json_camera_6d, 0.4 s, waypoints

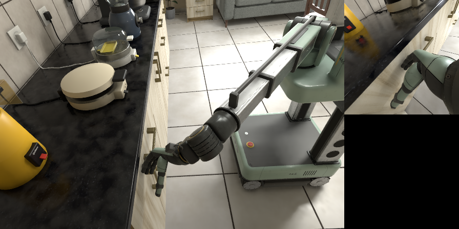R -72 196 649, -49 86 18, -41 -40 82, 92, tips 10 -22 119, 19 86 124, 5 85 126, -12 85 122. Camera 1398, -11 -72 -69
{"arm": {"position": [-0.072, 0.196, 0.649], "rotation": [-0.772, -0.327, -0.545, -0.409, -0.402, 0.819], "gripper": 0.092, "thumb": [0.010, -0.022, 0.119], "index": [0.019, 0.086, 0.124], "middle": [0.005, 0.085, 0.126], "ring": [-0.012, 0.085, 0.122]}}

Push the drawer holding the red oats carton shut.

{"arm": {"position": [-0.081, 0.197, 0.649], "rotation": [-0.769, -0.328, -0.548, -0.411, -0.402, 0.818], "gripper": 0.093, "thumb": [0.010, -0.022, 0.119], "index": [0.020, 0.086, 0.124], "middle": [0.005, 0.086, 0.126], "ring": [-0.012, 0.085, 0.122]}}
